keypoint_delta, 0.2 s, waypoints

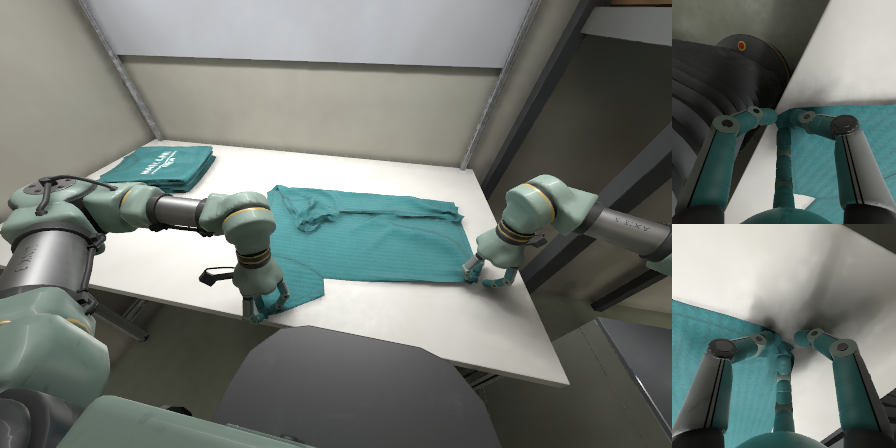R 358 486 315, 0 100 1, -36 0 -93, 24, tips 0 -21 146, 19 11 147, -16 9 145. L -160 485 226, -6 98 -20, -70 11 71, 18, tips 0 17 144, 16 -9 145, -14 -8 144. Base. Camera 501, 0 70 72, 100 0 0

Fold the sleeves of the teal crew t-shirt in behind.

R499504501493500476509500520t500511495i485491492m512493494 L499503501513498487488501512t500492496i487507494m512507494 B500500500
